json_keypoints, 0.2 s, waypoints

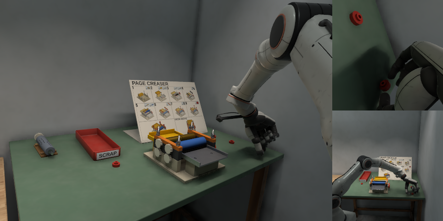R 602 -521 11, -42 -23 -88, 50 -87 -1, 21, tips 24 37 155, 24 96 156, 9 62 105, -14 58 93, -31 55 85. Base. Camera 56 250 335, 87 -45 -20, -44 -89 8
{"arm": {"points": [652.3, -493.5, 116.7, 592.1, -503.8, 11.4, 612.3, -539.0, 11.2], "thumb": [24.3, 37.0, 154.6], "index": [24.3, 95.8, 156.2], "middle": [8.9, 61.9, 105.1], "ring": [-13.8, 57.5, 93.5], "little": [-30.5, 55.2, 84.6]}, "base": [0.0, 0.0, 0.000]}

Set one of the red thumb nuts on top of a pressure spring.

{"arm": {"points": [637.7, -502.3, 122.8, 593.1, -503.7, 9.6, 612.9, -538.6, 9.4], "index": [24.3, 96.2, 156.6], "middle": [8.6, 61.9, 104.9], "ring": [-13.8, 58.3, 92.8], "little": [-30.3, 55.3, 84.7]}, "base": [0.0, 0.1, 0.000]}
